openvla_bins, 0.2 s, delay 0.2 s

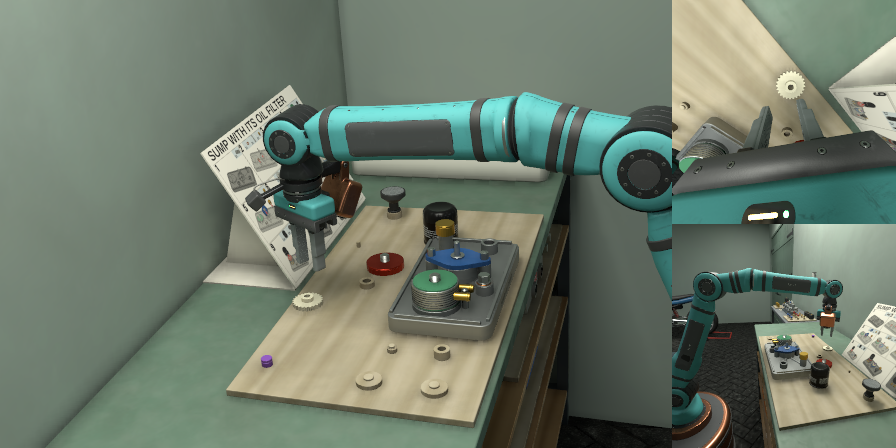R -43 60 1556, 10 91 41, -64 -26 72, 35. Camera 788, -10 -91 -41

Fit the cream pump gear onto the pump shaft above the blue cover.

128 133 130 128 128 128 82
